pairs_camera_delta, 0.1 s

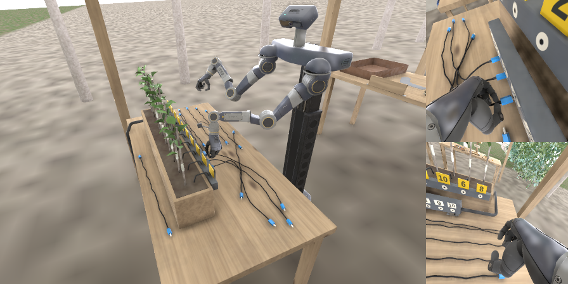R -74 -390 1763, 5 96 27, -100 6 -2, 16, tips 17 25 107, 17 69 108, 6 43 74, -10 40 66, -21 39 60. L -31 80 1363, -39 70 60, -48 -71 52, 0, tips 18 -37 105, 19 -54 107, 7 -43 73, -10 -41 65, -22 -39 59. Base. Camera 854, -5 -84 -55

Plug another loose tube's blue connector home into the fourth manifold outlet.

R: position x=+0 y=+0 z=+0 grip=+1 thumb thumb_x=+0 thumb_y=-1 thumb_z=+1 middle middle_x=+0 middle_y=+0 middle_z=+0 ring ring_x=+0 ring_y=+0 ring_z=+0 little little_x=+0 little_y=+0 little_z=+0 | L: position x=-2 y=+0 z=-1 thumb thumb_x=+1 thumb_y=-7 thumb_z=-3 index index_x=+1 index_y=+7 index_z=-3 middle middle_x=+0 middle_y=+0 middle_z=-2 ring ring_x=+0 ring_y=+0 ring_z=-2 little little_x=+1 little_y=+0 little_z=-2 | base forward=+0 left=+0 turn_left=+0.0
